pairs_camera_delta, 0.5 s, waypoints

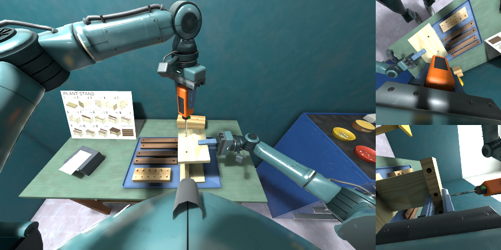R 54 82 523, -100 4 -1, -2 -70 -71, 18. L -8 -78 418, 0 70 71, -72 -50 49, 42. Base. Head 0 45. Camera 644, 0 -71 -71

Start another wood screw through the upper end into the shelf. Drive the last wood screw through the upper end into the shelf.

R: position x=+1 y=+3 z=+4 rotation rx=+0.5 ry=+0.8 rz=-1.2 grip=-17 | L: position x=+0 y=+11 z=+12 rotation rx=-0.4 ry=+0.1 rz=+0.3 grip=-10 | base forward=+0 left=+0 turn_left=+0.0
